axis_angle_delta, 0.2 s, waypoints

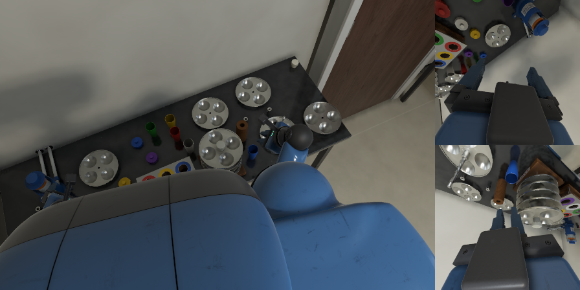R 391 -414 224, 52 11 -84, -54 81 -22, 18. L 473 216 314, 64 0 -77, 58 65 49, 94. Base. Camera 9 -62 1234, 39 -18 -90, -47 -88 -3

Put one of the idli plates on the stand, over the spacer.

right position: 0.9 7.8 2.1; rotation: -0.21 -0.25 0.94 17.6
left position: 0.0 0.0 0.0
base: 0.0 0.0 0.0
